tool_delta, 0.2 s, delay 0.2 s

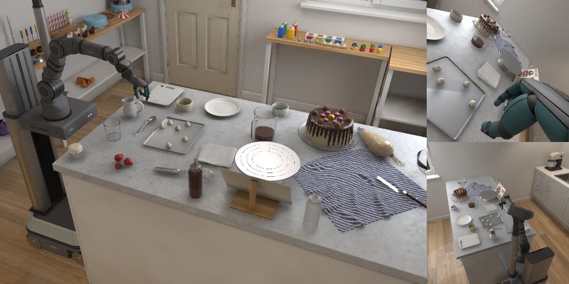R -315 915 1681, 0 100 0, 92 0 -38, 21, tips 13 16 105, 13 62 106, 5 37 62. Base. Camera 1162, 1 57 82, 100 -1 0

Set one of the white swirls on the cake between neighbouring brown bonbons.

R553510525500500494500t500500500i500501500m500500500 B500500500
